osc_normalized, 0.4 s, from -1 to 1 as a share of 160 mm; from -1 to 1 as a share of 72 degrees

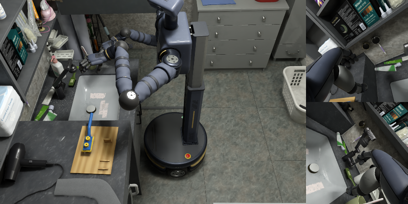R 483 -161 1018, 49 9 -87, 65 63 43, 72, tips 15 3 124, 24 90 125, 6 90 125, -10 40 66, -21 39 60. L 503 187 1247, 46 8 -89, -87 -15 -46, 66, tips 15 -6 124, 21 -87 125, 4 -87 125, -13 -87 122, -27 -89 109. Base. Camera 177 1342 2323, 0 -64 -77, -100 4 -3

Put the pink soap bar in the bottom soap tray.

[0.006, 0.013, 0.000, 0.001, 0.000, 0.007, -0.50, 0.000, 0.000, 0.000, 0.000, 0.000, 0.000, 0.000, 0.000, 0.000, 0.000, 0.000, 0.000, 0.000, 0.000, 0.000, 0.001, 0.008, -0.002, 0.000, 0.000, 0.000, -0.38, 0.000, 0.000, 0.000, 0.000, 0.000, 0.000, 0.000, 0.000, 0.000, 0.000, 0.000, 0.000, 0.000, 0.000, 0.000, 0.000, 0.000, 0.156]
